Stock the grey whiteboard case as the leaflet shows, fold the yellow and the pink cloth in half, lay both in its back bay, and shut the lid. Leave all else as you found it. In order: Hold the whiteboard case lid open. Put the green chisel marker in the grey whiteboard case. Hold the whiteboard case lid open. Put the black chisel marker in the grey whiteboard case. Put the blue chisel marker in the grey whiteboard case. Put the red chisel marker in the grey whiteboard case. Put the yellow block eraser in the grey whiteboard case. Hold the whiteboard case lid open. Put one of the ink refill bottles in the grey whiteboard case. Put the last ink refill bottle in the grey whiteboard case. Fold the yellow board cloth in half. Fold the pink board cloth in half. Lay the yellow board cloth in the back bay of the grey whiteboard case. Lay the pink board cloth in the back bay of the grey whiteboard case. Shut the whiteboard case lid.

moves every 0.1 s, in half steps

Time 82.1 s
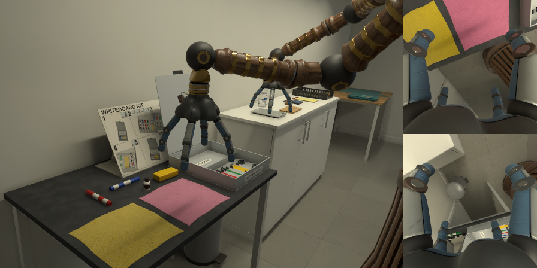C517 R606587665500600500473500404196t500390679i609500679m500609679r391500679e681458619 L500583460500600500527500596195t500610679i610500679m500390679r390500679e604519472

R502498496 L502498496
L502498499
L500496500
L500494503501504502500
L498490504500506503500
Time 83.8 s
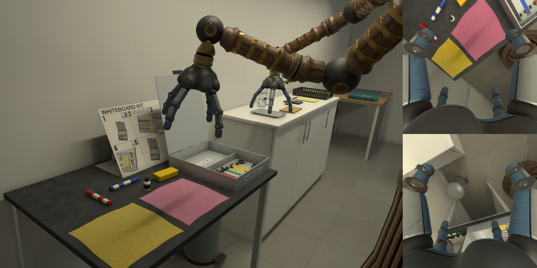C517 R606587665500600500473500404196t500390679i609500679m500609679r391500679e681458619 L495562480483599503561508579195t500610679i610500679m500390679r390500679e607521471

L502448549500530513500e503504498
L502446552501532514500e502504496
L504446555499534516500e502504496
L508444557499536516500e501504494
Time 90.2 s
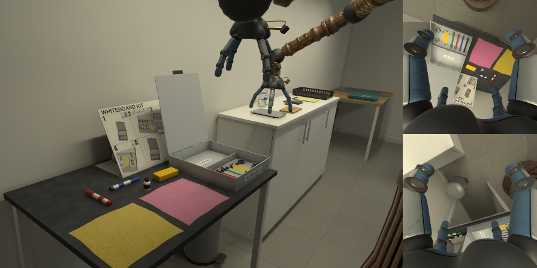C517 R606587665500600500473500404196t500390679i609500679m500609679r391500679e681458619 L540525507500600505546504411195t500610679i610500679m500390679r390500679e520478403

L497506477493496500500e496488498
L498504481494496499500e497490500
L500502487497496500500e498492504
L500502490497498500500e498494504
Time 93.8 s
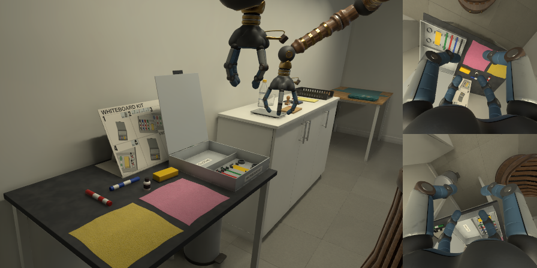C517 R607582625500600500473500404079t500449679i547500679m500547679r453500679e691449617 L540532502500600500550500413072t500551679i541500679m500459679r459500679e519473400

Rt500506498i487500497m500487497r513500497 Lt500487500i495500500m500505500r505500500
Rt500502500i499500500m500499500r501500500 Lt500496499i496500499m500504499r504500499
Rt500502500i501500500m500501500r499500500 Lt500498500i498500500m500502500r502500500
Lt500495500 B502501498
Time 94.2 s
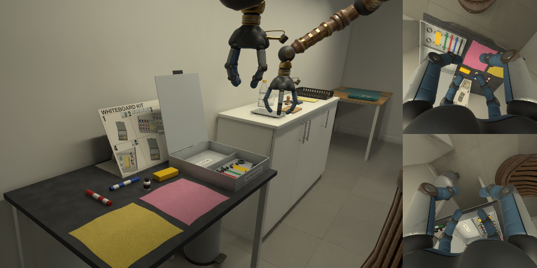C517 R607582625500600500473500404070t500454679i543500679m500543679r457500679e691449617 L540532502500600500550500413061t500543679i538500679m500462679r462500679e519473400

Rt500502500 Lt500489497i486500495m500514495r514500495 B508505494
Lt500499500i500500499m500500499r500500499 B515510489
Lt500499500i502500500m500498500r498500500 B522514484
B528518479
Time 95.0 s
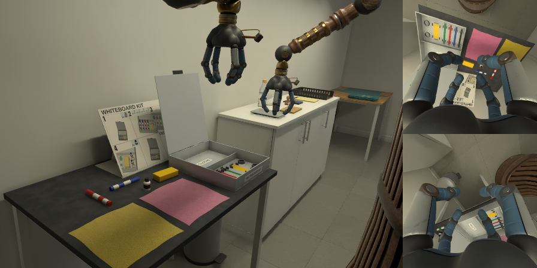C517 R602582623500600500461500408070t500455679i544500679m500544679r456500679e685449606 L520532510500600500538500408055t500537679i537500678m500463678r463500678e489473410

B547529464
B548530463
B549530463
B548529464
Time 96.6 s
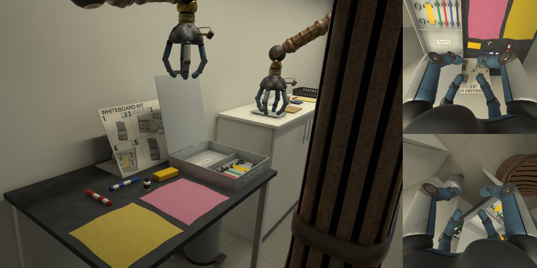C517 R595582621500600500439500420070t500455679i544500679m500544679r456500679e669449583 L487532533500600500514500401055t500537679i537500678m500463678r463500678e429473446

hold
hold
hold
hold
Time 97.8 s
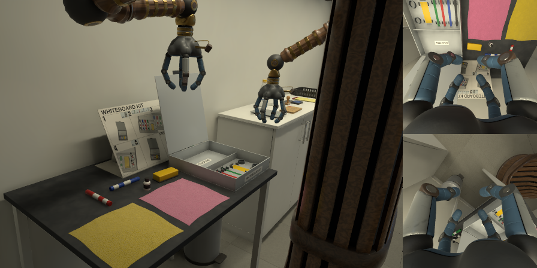C517 R594594622500600500439500420070t500455679i544500679m500544679r456500679e669460583 L486544533500600500514500401055t500537679i537500678m500463678r463500678e429483446

R502534497e496540502 L500534496e501536505
R500536496e495544504 L500536496e501540505
R499538497e495546504 L500540496e501542505
R499540497e495546504 L501542498e501544505
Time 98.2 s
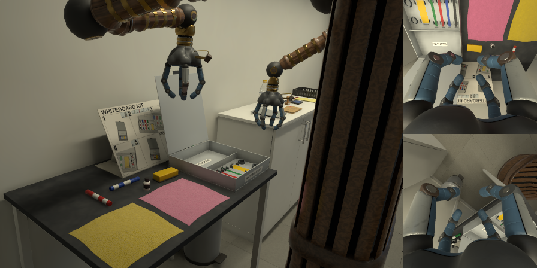C517 R594603621500600500439500420070t500455679i544500679m500544679r456500679e669468583 L486553533500600500514500401055t500537679i537500678m500463678r463500678e429492446

R501542498e496548502 L501542498e502544504
R501536498e496544502 L500538496e502540504
R501524498e498534503 L500526496e500532504
R500510496 L500510496e500516507
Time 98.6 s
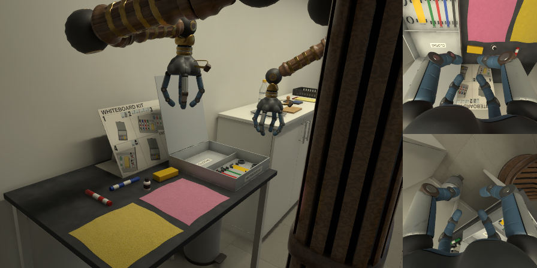C517 R594610622500600500439500420070t500455679i544500679m500544679r456500679e669477583 L486560533500600500514500401055t500537679i537500678m500463678r463500678e429500446

hold
hold
hold
hold
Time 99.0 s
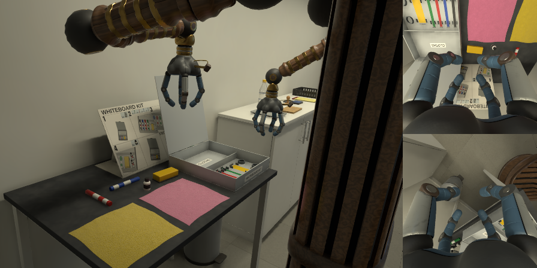C517 R594610621500600500439500420070t500455679i544500679m500544679r456500679e669477583 L486560533500600500514500401055t500537679i537500678m500463678r463500678e428501446

R482494508499494502500t500498500i502500500m500502500r498500500 L492488514t500499501i499500501m500501501r501500501
R461490519495486504500t500492500i508500500m500508500r492500500 L482476534t500498499i497500499m500503499r503500499
R438486533491480507500t500487500i513500500m500513500r487500500 L469460556t500488495i483500493m500517493r517500493
R422484545489474510500t500484500i517500500m500517500r483500500 L461450570t500497499i496500499m500504499r504500499
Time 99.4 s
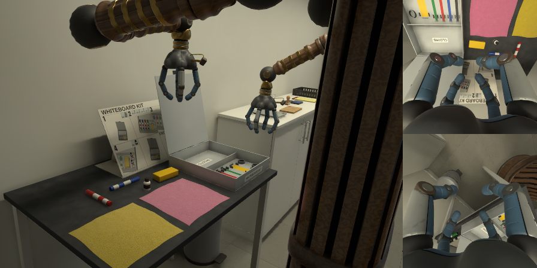C517 R584608627497600495449494414088t500446679i553500679m500553679r447500679e664479587 L481554542500600500514500401040t500531676i529500675m500471675r471500675e430497450

R412480550490470513500t500483500i518500500m500518500r482500500e433522542 L456444578t500491497i487500495m500513495r513500495e518452552
R409480548490470513500t500483500i519500500m500519500r481500500e427526540 L456444581t500505503i508500504m500492504r492500504e521448554
R409478548490470513500t500482500i519500500m500519500r481500500e425532537 L457440579e528452559
R409478548491470515500t500482500i519500500m500519500r481500500e422538533 L457440579i509500504m500491504r491500504e532452559
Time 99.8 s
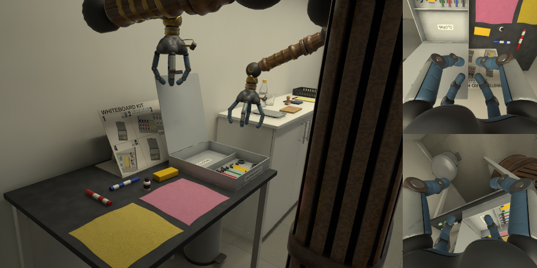C517 R563604638489598484472482406133t500424679i576500679m500576679r424500679e649484595 L471542561501600499514499401046t500533678i533500678m500467678r467500678e434487462

R409478548493470516500t500482500i519500500m500519500r481500500e417540530 L457442579e536450561
R409480548493472516500t500482500i518500500m500518500r481500500e412540527 L456442578
R408480550494472518500t500481499i518500499m500518499r482500499e403538526 L454446577502502501500
R409480548494472518500t500483499i518500499m500518499r482500499e393538523 L455456571
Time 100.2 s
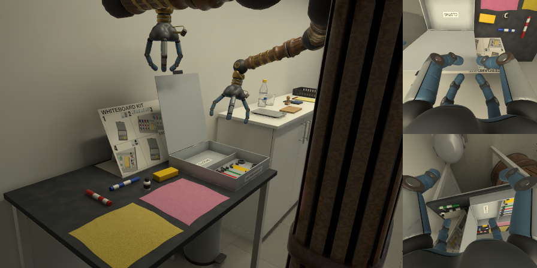C517 R543600650481595475496474404179t500400679i598500679m500598679r401500679e631491601 L461530579501600499513499401049t500534679i534500679m500466679r466500679e443476475

R412480546496472519500t500488499i514500499m500514499r486500499e388536520 L462478552503500502500
R420482541497474517500t500493500e388530512 L470498531
R438484530499482513500i503500500m500503500 L481504512
R458488519499488509500
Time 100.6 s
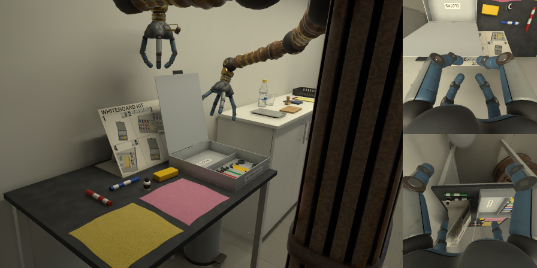C517 R527596658476592468516471406196t500390679i610500678m500610678r390500678e610497604 L455529586501600500514499401049t500534679i534500679m500466679r466500679e449472481

R482492508
hold
hold
hold
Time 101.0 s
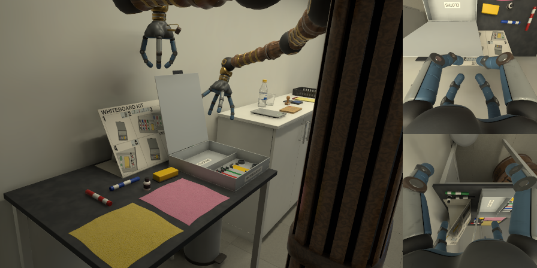C517 R525596659475591467517471406196t500390679i610500679m500610679r390500678e606498604 L456529586500600500514500401049t500534679i534500679m500466679r466500679e449472481

R494502494499508497500t500504500i496500500m500496500r504500500 L504520493
R486504492497516493500t500509500i491500500m500491500r510500500 L507540488
R479508488495524492500t500512500i487500500m500487500r513500500 L512556484
R476510486494530490500t500510500i488500500m500488500r512500500 L518560481
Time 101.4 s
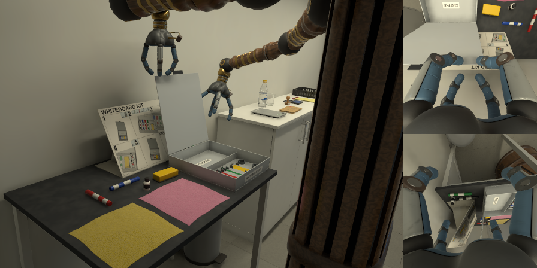C517 R522598658475591468502468405179t500401679i599500679m500599679r402500679e605498604 L457539584500600500514500401049t500534679i534500679m500466679r466500679e447477479

R474510485493534489500t500508500i488500500m500488500r512500500e462506501 L540542468e488530488
R476510486493534489500t500505500i488500500m500488500r512500500e462502501 L559516451
R476508486493534489500t500505500i488500500m500488500r513500500 L574496439502500501500
R475510483493534489500t500506500i488500500m500488500r513500500 L584492433501500503500
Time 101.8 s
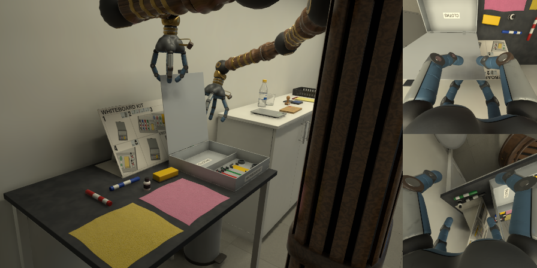C517 R516601655475592469475463411157t500409679i584500679m500584679r416500679e601498604 L471542574499600501514502401049t500534679i534500679m500465679r465500679e442483473

R474510485493534489500t500508500i488500500m500488500r513500500 L588496431504500505500e484516479
R474512485493534489500t500509500i488500500m500488500r513500500 L586500433507500509500e489514484
R474512485493534489500t500509500i488500500m500488500r512500500 L585508432507500511500e493512489
R474512485493534489500t500510500i488500500m500488500r512500500 L587516433509500512500e499516495
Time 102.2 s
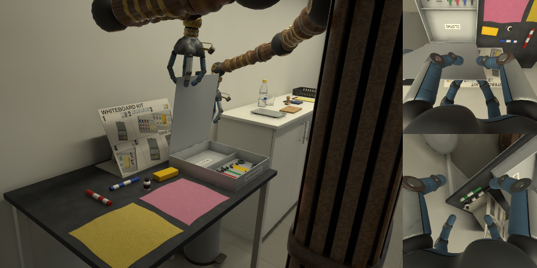C517 R510604653476592469449461423132t500419679i570500679m500570679r431500679e596499604 L489543560491599508513509401049t500534679i534500679m500465679r465500679e438486468

R473510486492534490500t500510500i488500500m500488500r512500500 L584524433510500515500e503518499
R472512484492534490500t500510500i488500500m500488500r512500500 L584532433511500516500e511518509
R474514485493534489500t500510500i488500500m500488500r512500500 L582538437511500516500e518518517
R472514484493534489500t500512500i488500500m500488500r512500500 L578542439513500517500e521498527
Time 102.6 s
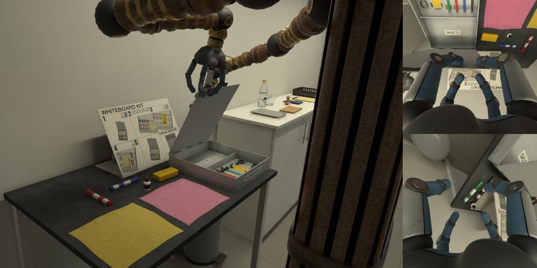C517 R504608650475592470428462442105t500432679i556500679m500556679r445500679e592501603 L507551547478596517512520403049t500535679i535500679m500465679r465500679e440489469

R472514481493534489500t500512500i488500500m500488500r512500500 L572546441513500517500e527478537
R472514481493534489500t500512500i488500500m500488500r512500500 L564546447511500516500e531492537
R470516480493534489500t500512500i488500500m500488500r512500500 L551538458507502511500e533510531
R468518479493534491500t500512500i488500500m500488500r511500500 L535524472505502508500e524494526
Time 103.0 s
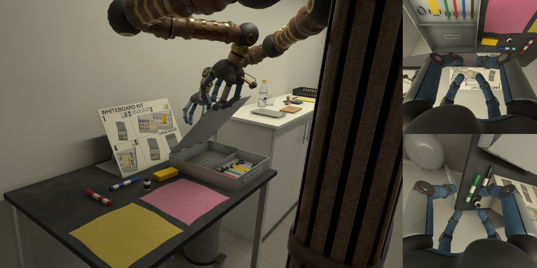C517 R498612647476592471413466466075t500448679i542500679m500542679r459500679e586502603 L519560537468591525508529405050t500535679i535500679m500465679r465500679e446488477

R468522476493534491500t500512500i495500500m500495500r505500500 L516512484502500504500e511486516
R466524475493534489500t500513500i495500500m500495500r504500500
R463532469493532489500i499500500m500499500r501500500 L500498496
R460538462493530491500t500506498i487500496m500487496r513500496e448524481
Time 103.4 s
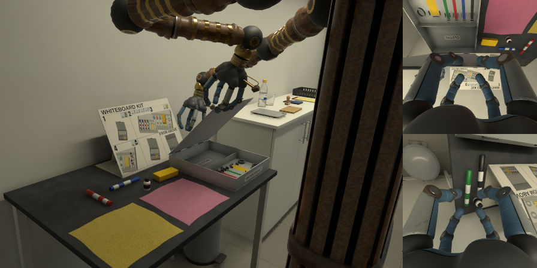C517 R489619641476593471405472491055t500462679i536500679m500536679r464500679e579505601 L520561536467591526508530405050t500535679i535500679m500465679r465500679e448486479

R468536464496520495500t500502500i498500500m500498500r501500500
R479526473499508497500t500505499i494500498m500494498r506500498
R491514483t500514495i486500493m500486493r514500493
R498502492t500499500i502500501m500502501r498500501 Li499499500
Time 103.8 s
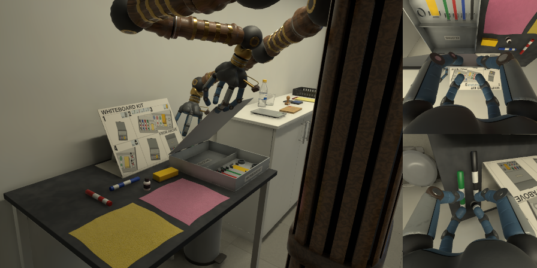C517 R485624637476593472404474497034t500471676i524500674m500524674r476500674e574508598 L520561536467591525508530405050t500535679i535500679m500465679r465500679e448486479

Rt500497502i507500503m500507503r493500503
hold
hold
R502518497 Li499499499
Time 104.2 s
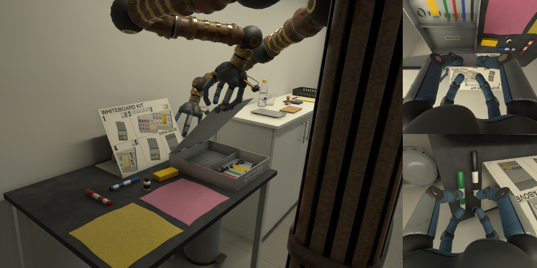C517 R485625637475593472404474497050t500465679i534500679m500534679r466500679e574508598 L520561536467591525508530405050t500535679i535500679m500465679r465500679e448486479

R504538498
R502546497
R501542498
R502532497508500495500
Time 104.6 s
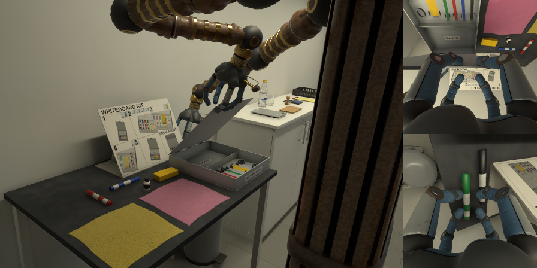C517 R486635637476593471403474497050t500466679i535500679m500535679r466500679e568516593 L520561536467591525508530405050t500535679i535500679m500465679r465500679e448486479

R504520498512500491500
R504512500516500489500
R505510503520500486500r498498501e483482506
R506510506518500485500t500495502r497497501
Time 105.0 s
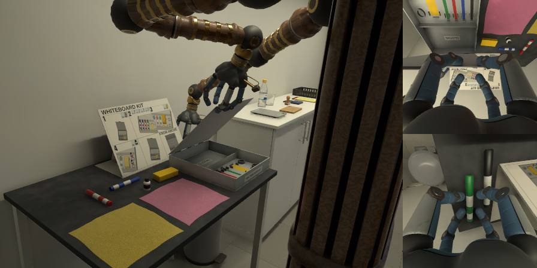C517 R486636638485597483401484495045t500470677i535500679m500535679r469503677e566513594 L520561536467591525508530405050t500535679i535500679m500465679r465500679e448486479

R508508507518498485500t500493503r495496502
R509508508518498485500t500491503r494496502 Li499500500
R513508510518500485500t500490504r493496503
R512508507517500487500t500489504r492496503
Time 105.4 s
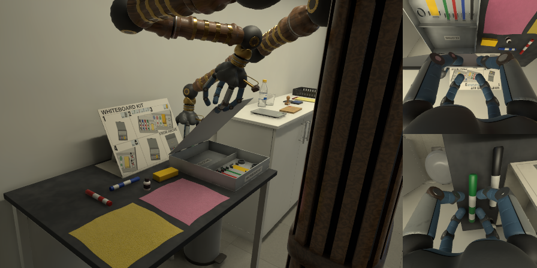C517 R487637640496600495400496493046t500470677i535500679m500535679r470501677e563508595 L520561536467591525508530405050t500535679i535500679m500465679r465500679e448486479

R513508505513500489500t500495504i497500500m500497500r496497503
R511506504509500493500t500504502i491500500m500491500r504499502
Rt500510501i487499500m499488500r510501501
Rt500513500i486497499m500487500r513500500
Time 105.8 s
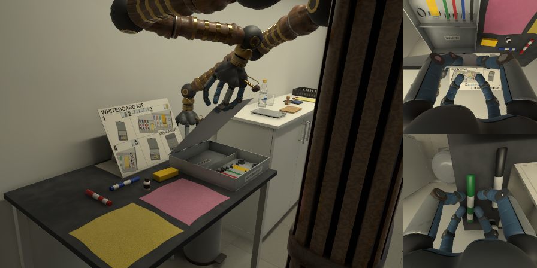C517 R488637641500600499400500493033t500474679i534503681m500526679r473500680e561506595 L520561536467591526508530405050t500535679i535500679m500465679r465500679e448486479

Rt500506499i484497498m500494499r507500499
Rt500503499i489496497m500497499r506500499
Rt500500499i488496497m499499499r501501499
Rt500499500i487496497
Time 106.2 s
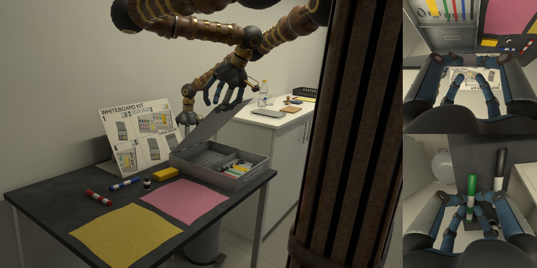C517 R489637641500600498400500493026t500478679i529502680m501523679r478499679e561507595 L520561536467591525508530405050t500535679i535500679m500465679r465500679e448486479

hold
hold
Ri494498498m499498499r501501500
Rt500503498i490498495m499493497r506501497
Rt500506497i485498493m499489495r511501495
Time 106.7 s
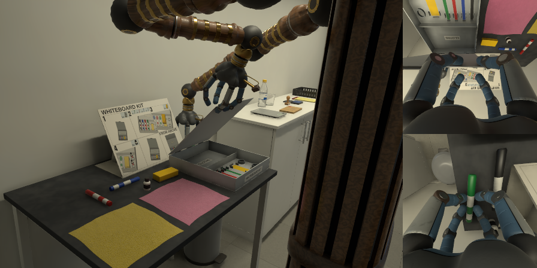C517 R489637641500600498400500493026t500478678i527502680m501523679r478499679e561507595 L520561536467591525508530405050t500535679i535500679m500465679r465500679e448486479

Rt500508497i485498493m499487494r512501494
hold
Rr510503495
Rt500505497
Rm497489495r508504496 Lt500499500
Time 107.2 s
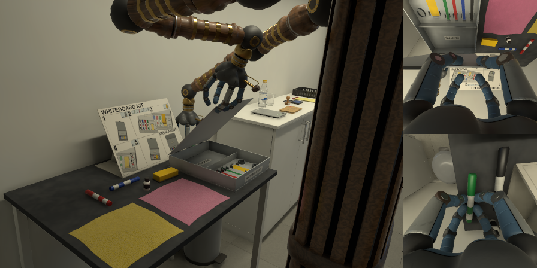C517 R489637641500600499400500493021t500481677i524502678m503521678r481498677e561507595 L520561536467591525508530405050t500535679i535500679m500465679r465500679e448486479

hold
R505504499 L498496499i500499500
R507484500 L488488509498500496500
R507460500 L473478519495500492500
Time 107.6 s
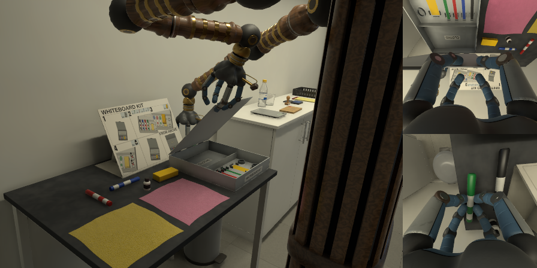C517 R490636642500600500400500493021t500480677i522503678m502521678r481497677e562506596 L518559538468592524509528404049t500535679i535500679m500465679r465500679e447485478

R511424502500494500500i490496496m496489494r508505496 L456464532491500488500
R522404502500486500500 L443454538489500484500
R542408508502476501500e553434532 L431450545489500484500e465476465
R558428511500468500500e557446525 L428452550489500484500t500500499e472476472
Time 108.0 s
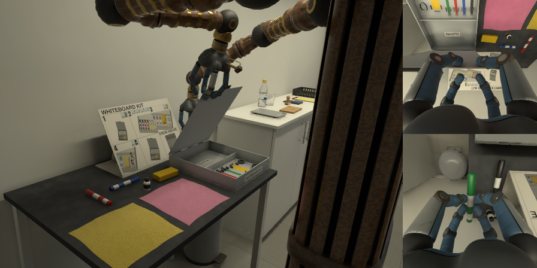C517 R496618643500600501402500480021t500480677i522503678m502521678r481498677e573491603 L505550547479596516511519402049t500534679i535500679m500465679r465500679e440481471

R565456515500464500500e557470518 L425458556487500483500e481484477
R567480517500462500500e554490511 L422464556487500483500i499500500e489492487
R567494509500462500500e551498507 L421470558489500484500e498494499
R565496504500462500500i491495496m495489495r508506496e550498506 L420478557490500485500e504494505
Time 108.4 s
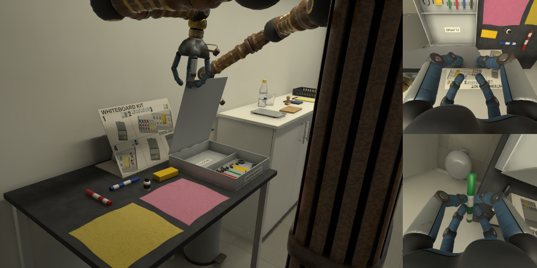C517 R510614647499600501412500453021t500480677i522503678m502521678r481498677e587484606 L489543560492600506513507401050t500535678i535500679m500465679r465500679e438478468

R564496494500462500500e549496504 L420484557491500488500e510496515
R564498487500462500500e549496504 L422490553493500491500t500500501e519498523
R562498481500462500500e548494501 L428496550497500493500e520498526
R561496476500464500500e557506499 L436502546499498497500e521498527
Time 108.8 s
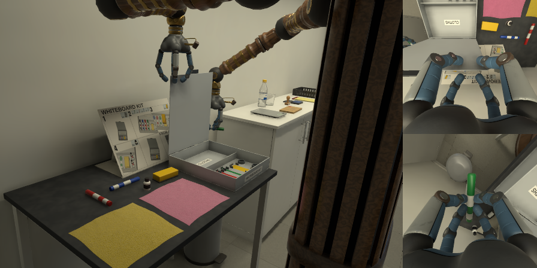C517 R524614644498600501429500430021t500480677i522503678m502521678r481498678e600481608 L472542572500600500513500401050t500535679i535500679m500465679r465500679e440477472

R559496472500464500500t500506497i491494496m494489494r508507496e566516495 L439504543500498500500e527500530
R558498469500462500500e561512495 L443506541e529498529
R557498466503462499500e550498495 L456506532
R557498462503462499500e548490494 L469504521
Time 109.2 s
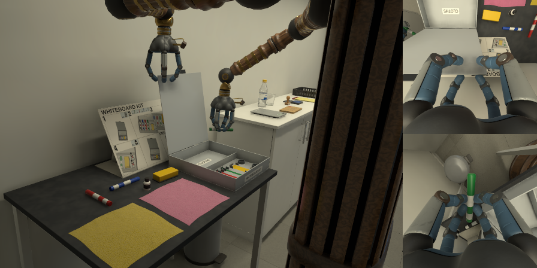C517 R536614638498600502452501412021t500480678i522502678m502520678r481498678e615480606 L461543581501600499514499401050t500535679i534500679m500465679r465500679e445476477

R557498459500462500500e546488493 L483502509
R556498457500464500500e553502489 L496500500
R556498457501464498500e560516485
R556498457501462498500i492493496m493489494r508508496
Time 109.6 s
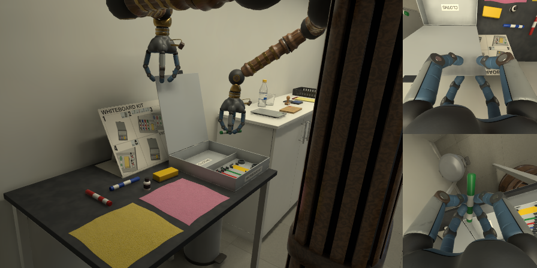C517 R548614629497600502479502402021t500480678i522502678m502520678r481498678e628479604 L460543582500600500514500401050t500535679i534500679m500465679r465500679e445476478

R553498457502462501500
R550498455502462501500
R545498452501462498500e548510482
R539498451501464498500e546516481
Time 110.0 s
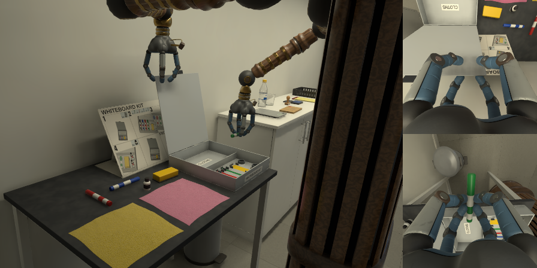C517 R559614620497600503508503400021t500480678i522502678m502520678r481498678e640478600 L460544582500600500514500401050t500535679i534500679m500465679r465500679e445476478

R534500450500464500500
R530496450502462501500
R524498447503462499500e520498491
R520498447501462498500e527516486
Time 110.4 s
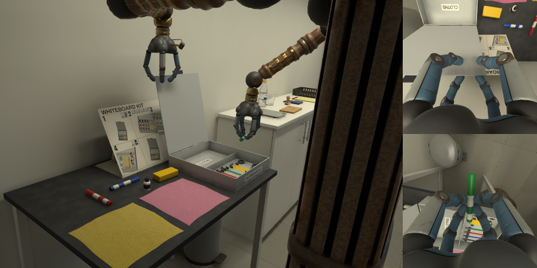C517 R565614609496600503536505407021t500480678i522502678m502520678r481498678e647477597 L460543582500600500514500401050t500535679i534500679m500465679r465500679e446476478

R516500446501464498500i492492496m492489494e523514488
R509500445503464499500e507502497
R502498445503462499500e492492505
R497498442501462498500
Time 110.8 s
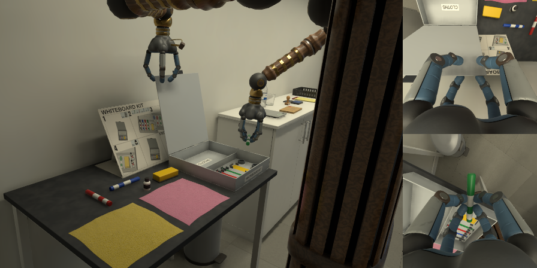C517 R566614598495600504561506421021t500480678i522502678m502520678r481498678e651477595 L460543582500600500514500401050t500535679i534500679m500465679r465500679e446476478

R494498440501462498500
R488498442502462501500
R483498439502462501500e493526500
R478498438503464499500e493536500
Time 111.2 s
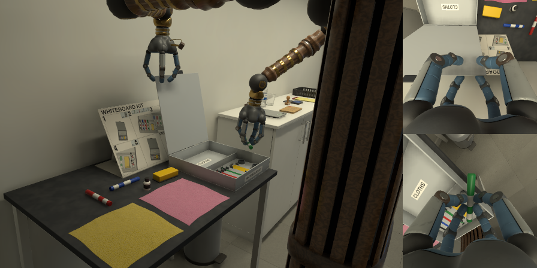C517 R563614585494600504581507442021t500480678i522502678m502520678r481498678e649478596 L460543582500600500514500401050t500535679i534500679m500465679r465500679e446476478

R474498438503464499500e473526510
R470498438503462499500e454514519
R468498437503462499500e443510522
R468500437503462499500e441512521
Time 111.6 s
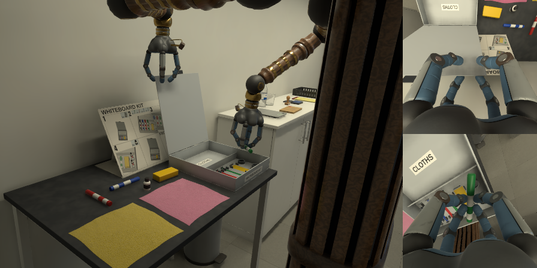C517 R557614572494600505594507467021t500480678i522502678m502520678r481498678e641482599 L460543582500600500514500401050t500535679i534500679m500465679r465500679e446476478

R468500437503462499500e439514520
R468504437503464499500e433520518
R469512435503464499500e426522519
R468522437503462499500t500506497i494493497m493491495r507508496e422532514
